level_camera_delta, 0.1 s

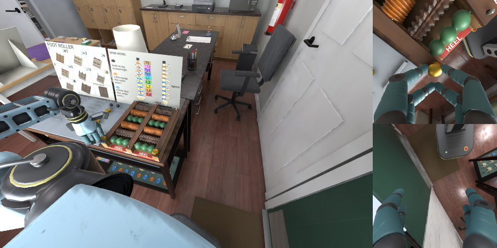R 397 289 -21, 0 100 0, -74 0 67, 112, tips 19 -66 131, 19 66 131, -19 66 131, -19 -66 131. L -387 480 330, 0 100 -1, 45 -1 -89, 19, tips 19 18 130, 19 -18 131, -19 -5 126, -19 6 126. Base. Head 33 49. Camera 552, 0 75 66, 100 0 0

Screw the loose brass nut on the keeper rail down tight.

R500500500 L497499503500532500485t499482492i500527487m500512494r500488494 B500500500
